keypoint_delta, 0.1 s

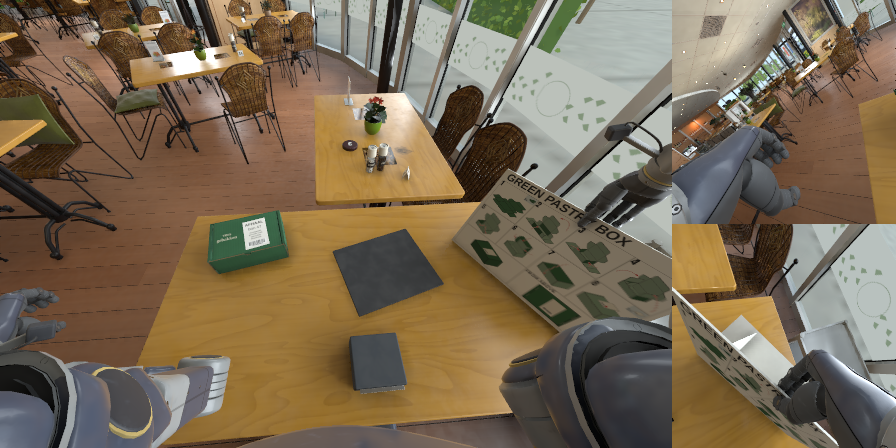R 586 411 333, -32 91 -27, 69 42 58, 0, tips 16 39 124, 21 53 126, 4 51 124, -13 48 121, -27 49 110. L -580 472 141, -24 92 30, 56 38 -74, 41, tips 15 -19 124, 21 -75 125, 4 -75 125, -13 -76 122, -28 -77 109. Base. Head -3 52. Camera 696, 0 78 62, 100 0 0

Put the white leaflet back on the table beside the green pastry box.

R500472500500500500500500500t502520492i499487495m500496498r501498499l500501500 L500500500500501499500501499t500500500i500500500m500500500r500500500l500500500 B500500500 E500500
